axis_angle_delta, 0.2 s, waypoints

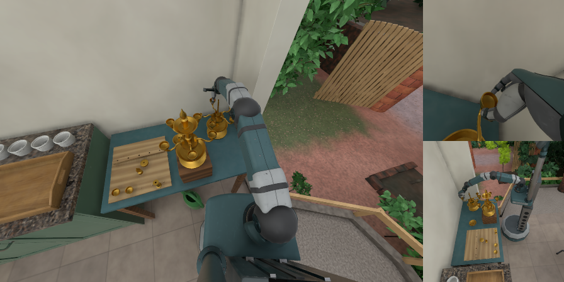R 816 209 228, -1 17 -99, 100 1 0, 24, tips 15 20 124, 15 74 125, 6 45 63. Base. Head 3 56. Camera 11 177 895, 56 3 -83, 5 -100 0

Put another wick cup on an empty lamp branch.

position: 0.0 0.0 0.0; rotation: 0.05 0.19 0.98 0.7; gripper: 2.7; thumb: 0.0 -0.3 0.0; index: 0.0 0.3 0.0; middle: 0.0 0.0 0.0
base: 0.0 0.0 0.0
